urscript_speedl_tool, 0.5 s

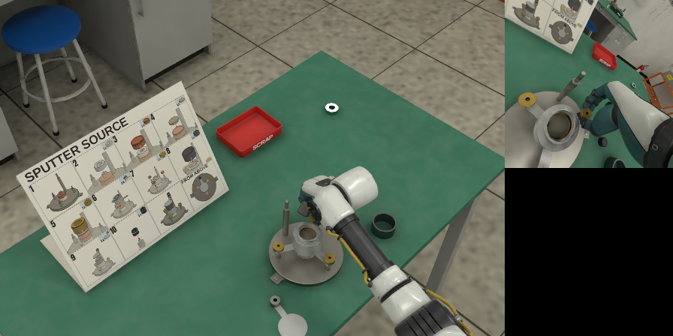R 132 1100 852, 0 100 0, -45 0 89, 18, tips 15 30 124, 24 62 125, 6 64 125, -10 40 65, -21 39 59. Base. Camera 1166, -1 74 67, 100 1 0

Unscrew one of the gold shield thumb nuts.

speedl(in_tool([0.001, -0.001, -0.002, 0.01, 0.00, -0.84]), a=5)
rq_move(250)
set_thumb([-0.001, 0.004, -0.003])
set_index([-0.001, -0.004, -0.001])
set_middle([-0.002, -0.003, -0.002])
set_ring([0.000, 0.000, -0.007])
set_little([-0.001, 0.000, -0.006])
set_base([0.000, 0.000, 0.000])
